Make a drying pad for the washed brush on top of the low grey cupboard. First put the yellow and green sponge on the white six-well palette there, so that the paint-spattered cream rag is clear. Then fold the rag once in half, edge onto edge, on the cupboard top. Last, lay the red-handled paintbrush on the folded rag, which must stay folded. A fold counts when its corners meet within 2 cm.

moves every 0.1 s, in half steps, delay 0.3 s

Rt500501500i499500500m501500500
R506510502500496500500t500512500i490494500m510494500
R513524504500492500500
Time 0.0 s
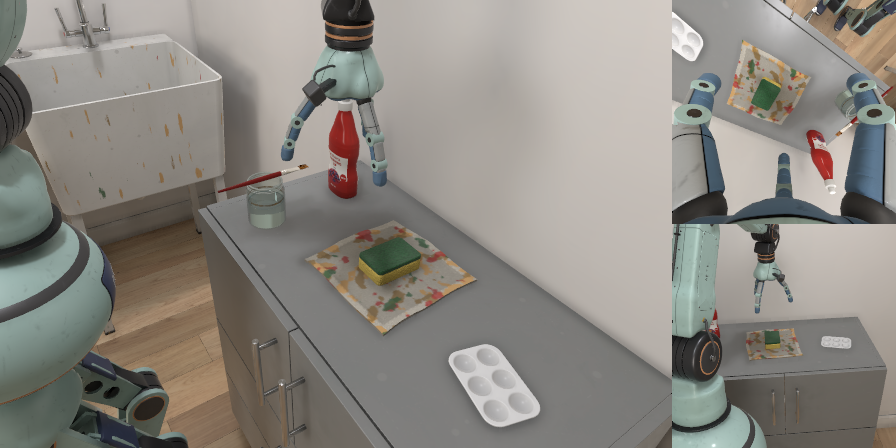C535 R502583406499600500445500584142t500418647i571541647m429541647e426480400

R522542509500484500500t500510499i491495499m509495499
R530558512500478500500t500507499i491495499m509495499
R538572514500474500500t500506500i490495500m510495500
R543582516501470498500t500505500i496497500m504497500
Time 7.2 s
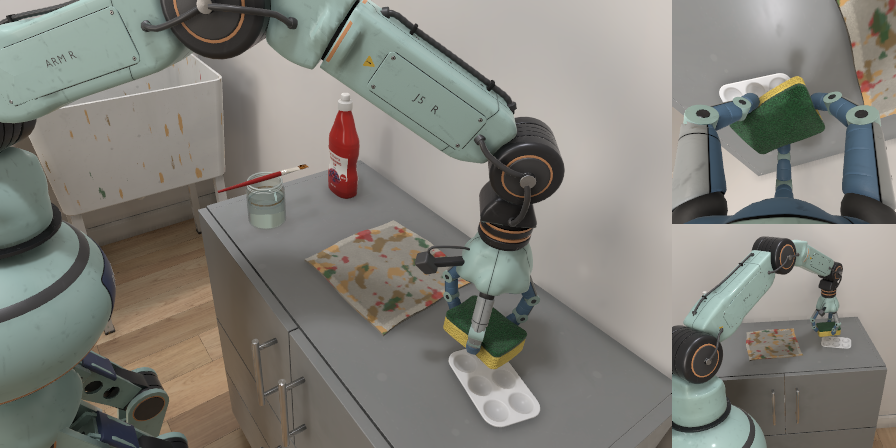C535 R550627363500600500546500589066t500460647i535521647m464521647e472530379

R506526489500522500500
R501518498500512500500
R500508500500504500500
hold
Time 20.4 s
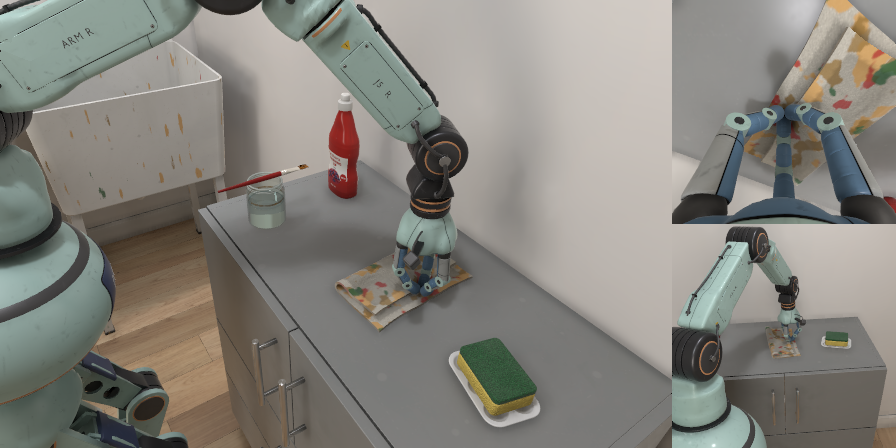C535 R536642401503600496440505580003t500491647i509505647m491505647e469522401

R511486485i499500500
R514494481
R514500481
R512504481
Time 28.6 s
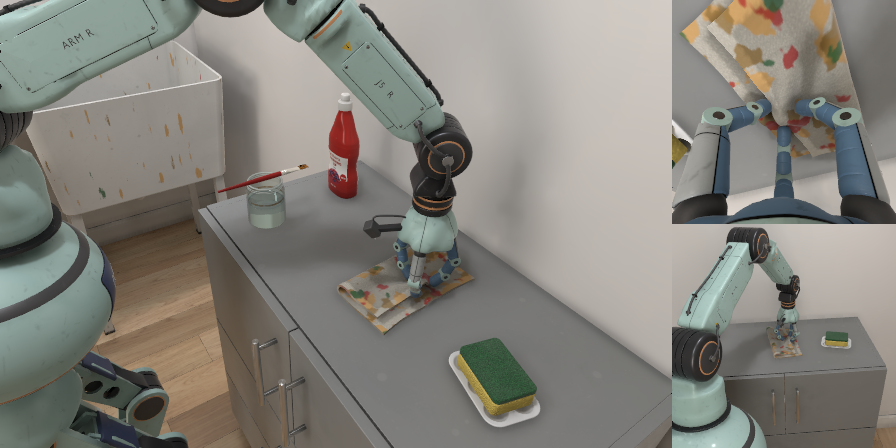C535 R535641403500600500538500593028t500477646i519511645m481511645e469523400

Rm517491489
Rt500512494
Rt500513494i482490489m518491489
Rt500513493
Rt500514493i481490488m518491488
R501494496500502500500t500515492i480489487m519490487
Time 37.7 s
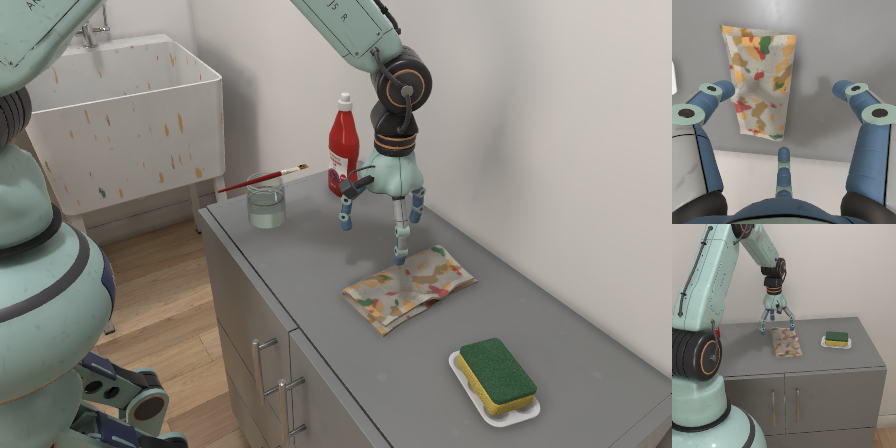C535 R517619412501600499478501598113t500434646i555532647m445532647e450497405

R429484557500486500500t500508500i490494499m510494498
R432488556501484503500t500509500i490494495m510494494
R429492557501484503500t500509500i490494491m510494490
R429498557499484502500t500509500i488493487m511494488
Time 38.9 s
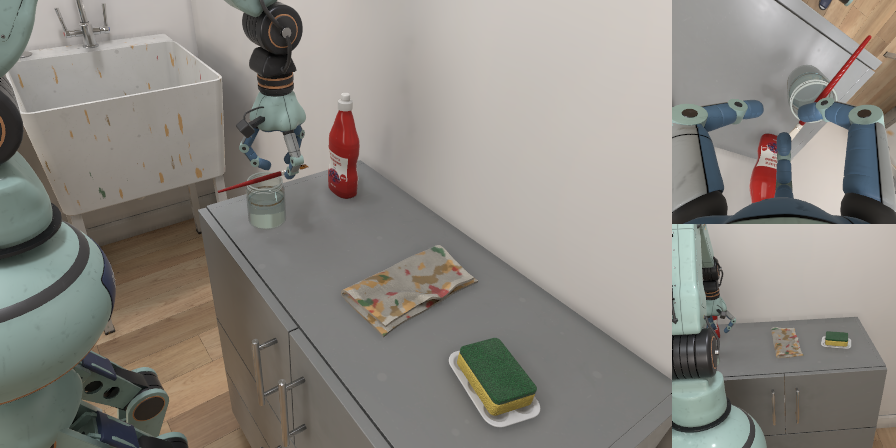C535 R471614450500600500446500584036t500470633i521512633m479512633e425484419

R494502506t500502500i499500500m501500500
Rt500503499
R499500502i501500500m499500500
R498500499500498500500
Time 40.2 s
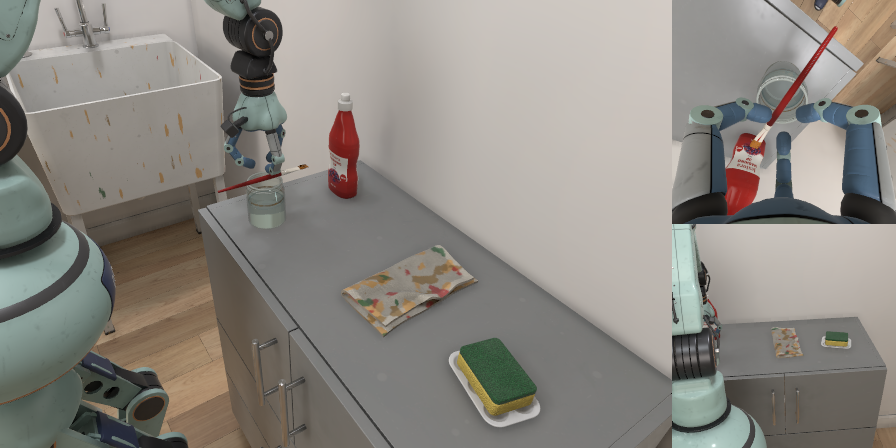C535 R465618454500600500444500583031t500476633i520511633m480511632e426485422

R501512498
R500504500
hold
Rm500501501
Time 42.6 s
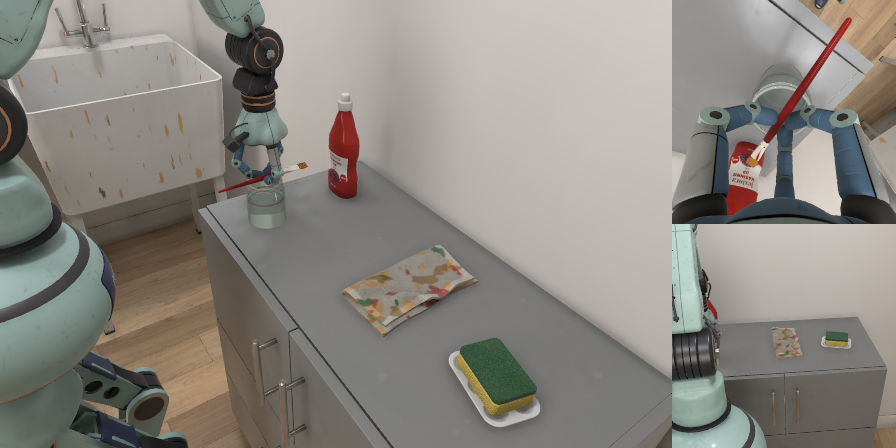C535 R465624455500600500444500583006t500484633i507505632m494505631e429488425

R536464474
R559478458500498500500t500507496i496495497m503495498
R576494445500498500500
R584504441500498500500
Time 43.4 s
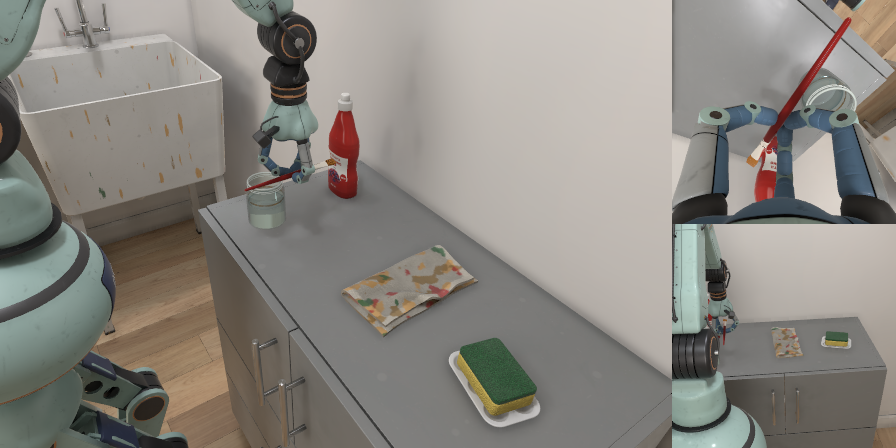C535 R482617443500600500443500582006t500484633i507505632m494505632e432487417

R584532441499498497500
R582536440499498497500
R581538442499496497500
R581538442
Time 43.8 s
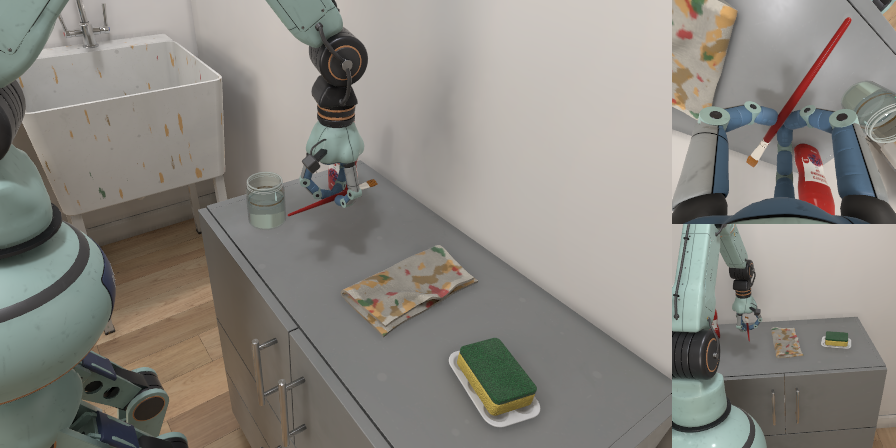C535 R501620429499600500441499581006t500484633i507505632m494505632e444494412

R579540443501498498500t500507495i497495497m502495498
R568548452501498498500
R551554464
R529550482
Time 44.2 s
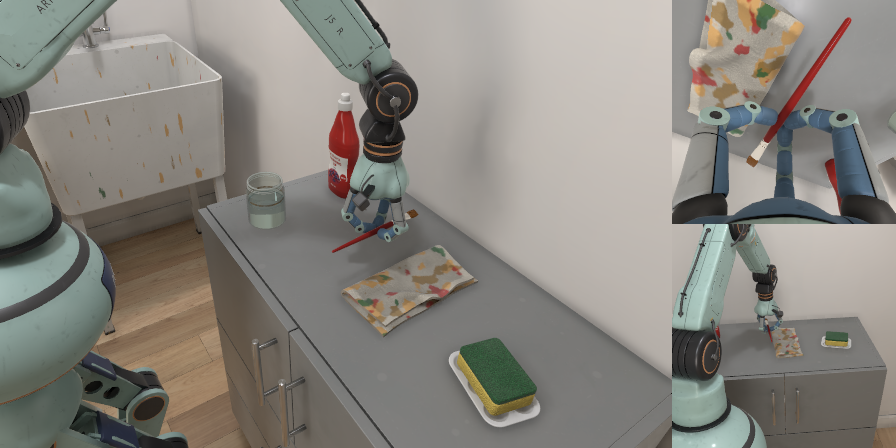C535 R519628416499600500439500579006t500484633i507505632m494505632e457505407

R511542493
R503532499
R500524500
R500514500
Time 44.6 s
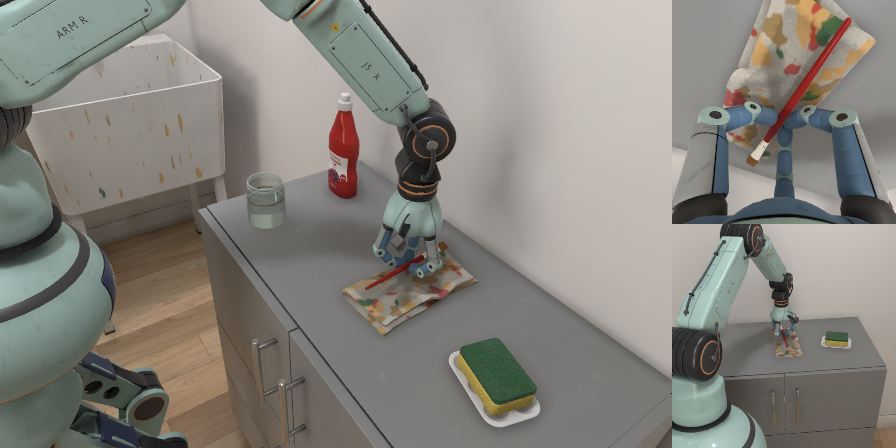C535 R530639408499600500438499579006t500484633i507504632m494505632e466518403

R500506500
Rt500507496i494496495m506496495
hold
hold
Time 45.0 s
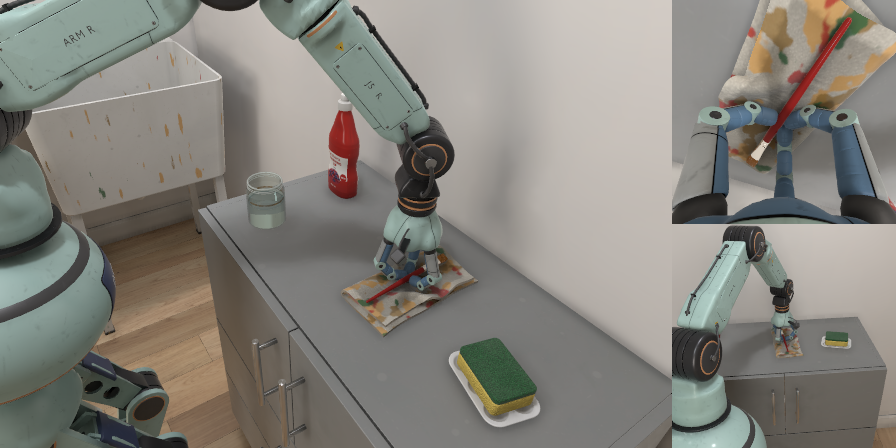C535 R530645408500600500438500579006t500484633i507504632m494505632e468522403

Rt500506497i495496496m504496497
Rt500502498i502500499m497500499
Rt500497500i509504501m490504501
Rt500495500i511505501m488505501
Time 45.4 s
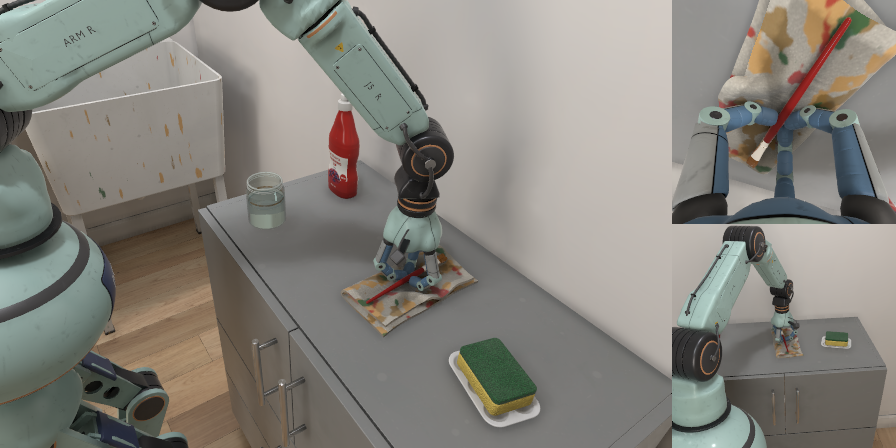C535 R530645408500600500438500579005t500484633i506505632m494505631e468522403

Rt500495500i511505501m489505502
Rt500497500i506503501m494503501
Rt500499500m498501501
hold
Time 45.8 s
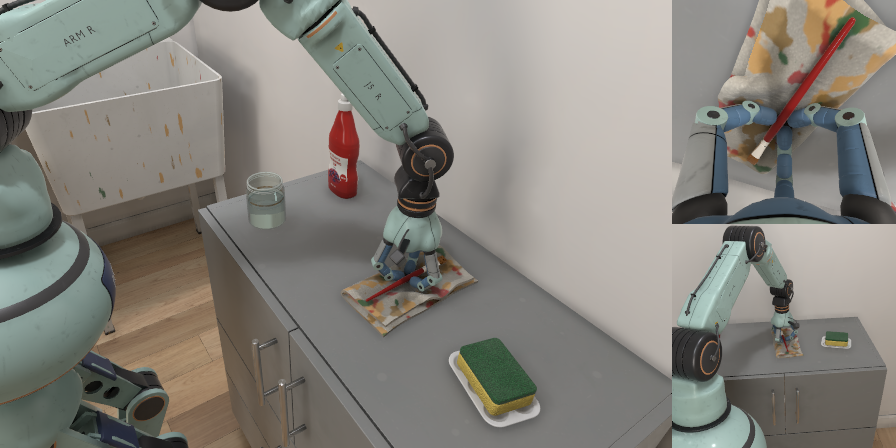C535 R530645408500600500438500579020t500480633i515509632m485509632e468522403

hold
hold
hold
R500484500t500497500i503501500m498501500
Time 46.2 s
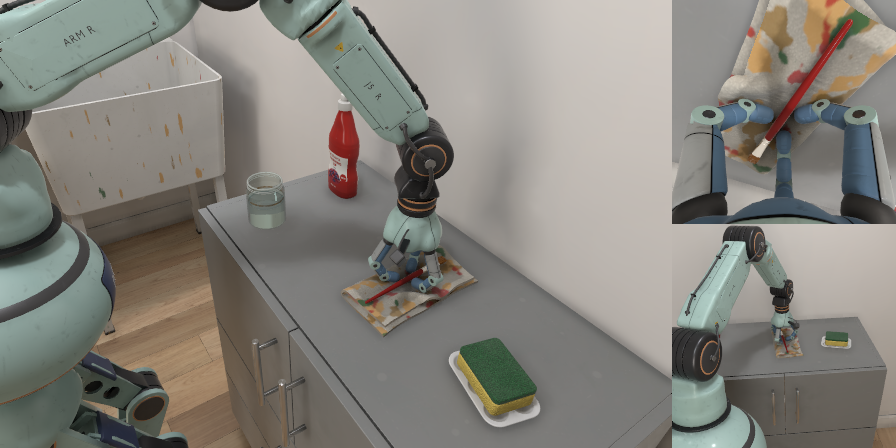C535 R530645408500600500438500579027t500478633i519511633m481511633e468522403

R500466500t500488502i513507505m487507505
R496448501t500484509i518511513m482511513
R492432499t500484511m485509511
R482418498
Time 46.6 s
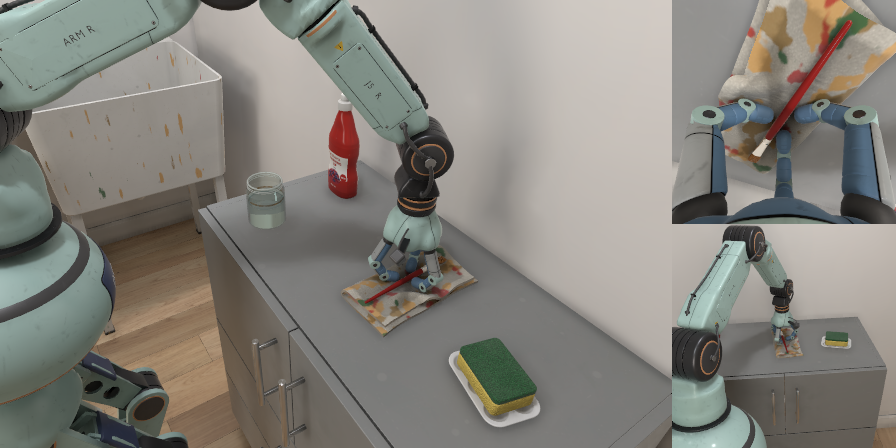C535 R530643408500600500438500579030t500477633i520511633m480511633e467519403

R471414497t500496504
R468420496t500498502
R468432496t500499500
R473454498t500498500
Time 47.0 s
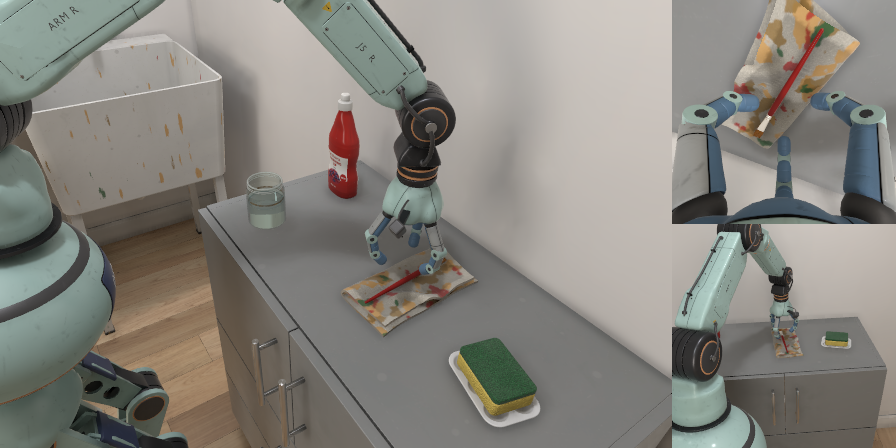C535 R528629407501600500438500579068t500459644i537522645m464521645e462511402

R484470499t500499500
R492484499
hold
R498500499
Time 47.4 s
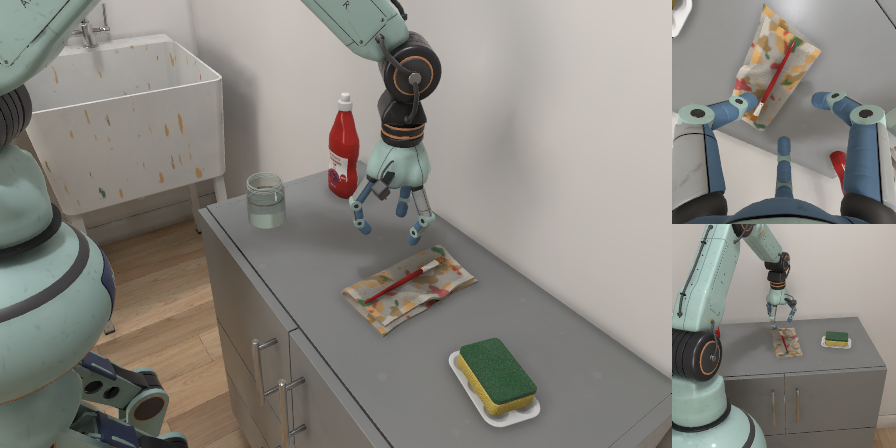C535 R522615407501600500439500579070t500458645i537522646m463521645e452499402

R500500500
hold
hold
hold
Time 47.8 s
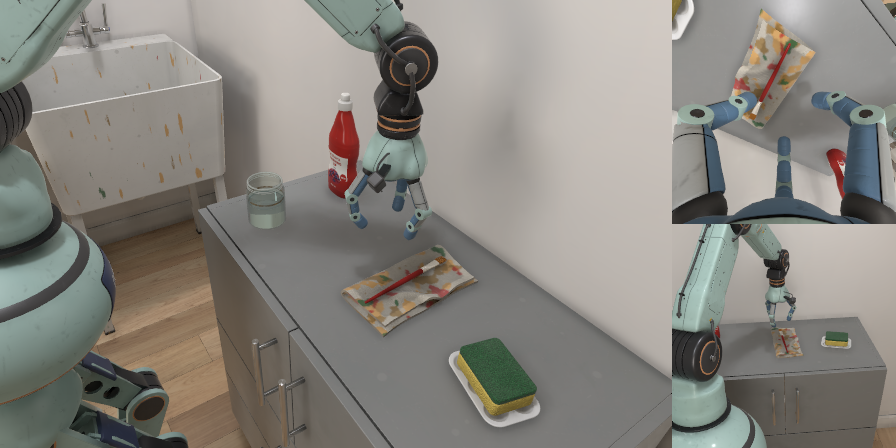C535 R520613407500600500438500579070t500457645i537522646m463521645e451497401

hold
hold
hold
hold
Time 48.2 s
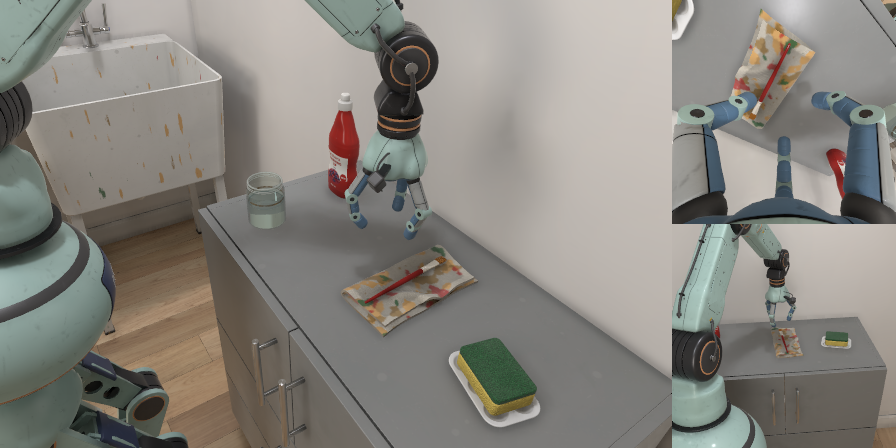C535 R520613407500600500438500579070t500457645i537522646m463521645e451498401

hold
hold
hold
hold
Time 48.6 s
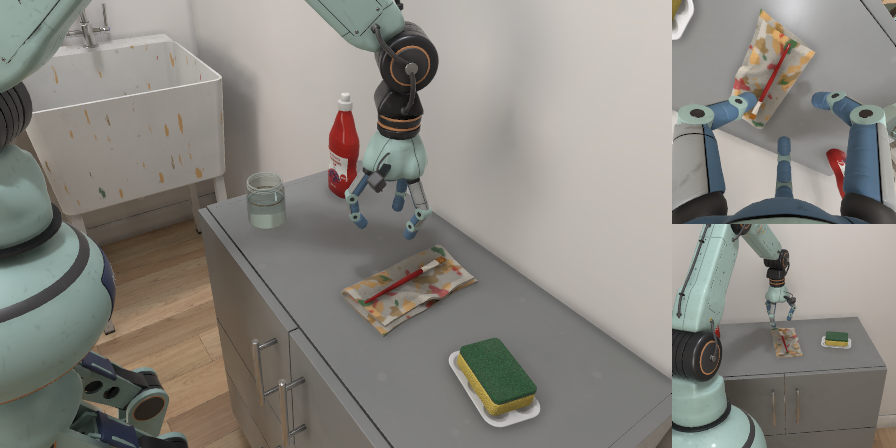C535 R520613407500600500438500579070t500457645i537522646m463521645e451498401

done
